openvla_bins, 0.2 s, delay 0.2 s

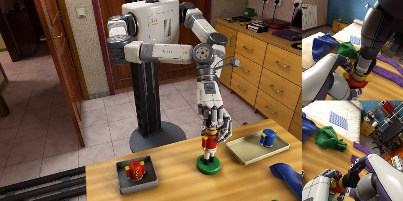R 208 69 760, 8 85 53, 3 53 -85, 31, tips 12 24 124, 24 70 125, 6 70 125, -10 43 56, -22 42 51. L 216 126 800, -46 87 -17, -77 -29 57, 40, tips 15 -19 124, 25 -74 125, 7 -74 126, -10 -43 56, -22 -41 51. Base. Camera 697, -7 -85 -53

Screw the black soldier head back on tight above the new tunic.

128 128 128 128 128 128 102 126 121 129 128 133 129 128 133 129 128 128 128 128 128 128 128 127 127 128 128 128 111 127 144 131 129 118 130 128 119 130 128 128 128 128 128 128 128 128 128
